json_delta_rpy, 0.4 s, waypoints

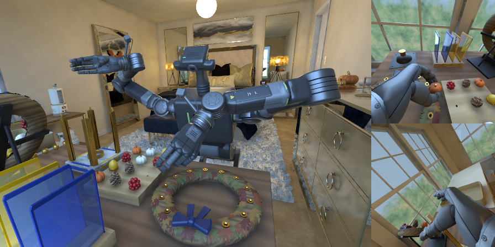R 430 -382 397, 98 2 -18, 5 -99 15, 96, tips 15 -12 123, 21 106 124, 4 106 125, -13 107 122, -28 104 102. L 573 8 110, 12 -64 -76, -98 -18 0, 26, tips 16 -25 124, 24 -66 125, 7 -67 125, -10 -41 57, -21 -41 51. Base. Camera 992 247 357, -89 -36 -27, -36 93 -4

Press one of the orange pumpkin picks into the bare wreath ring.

{"right": {"position": {"x": 0.1, "y": -1.0, "z": -0.2}, "rotation": {"roll": 0.0, "pitch": -0.1, "yaw": 0.0}}, "left": {"position": {"x": 1.9, "y": 4.7, "z": -13.5}, "rotation": {"roll": 0.0, "pitch": 0.0, "yaw": 0.5}, "grip": 0.10, "thumb": {"thumb_x": 0.1, "thumb_y": -11.3, "thumb_z": -3.1}, "index": {"index_x": -1.0, "index_y": 7.3, "index_z": -2.0}, "middle": {"middle_x": -0.6, "middle_y": 7.1, "middle_z": -1.8}, "ring": {"ring_x": -0.5, "ring_y": -2.4, "ring_z": -1.3}, "little": {"little_x": -0.2, "little_y": -1.5, "little_z": -0.3}}, "base": {"forward": -0.2, "left": 0.3, "turn_left": 0.0}}
